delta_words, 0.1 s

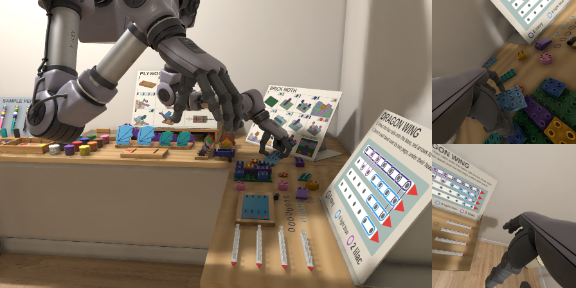R -19 107 593, 0 100 0, 88 0 -48, 96, tips 15 -12 123, 26 105 124, 5 106 125, -16 106 122, -40 102 103. L 206 360 1218, -3 100 1, -92 -3 40, 25, tips 15 -21 109, 24 -76 110, 5 -45 63, -12 -42 56, -28 -40 51. Base. Camera 414, 0 25 97, 100 1 0

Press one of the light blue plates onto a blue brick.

Rt500500500i500500500m500500500r500500500 L left 17 away 6 tipaway 1 ccw 9 close 15t503481494i498519492m500501501r500500500l500501500 B500500500
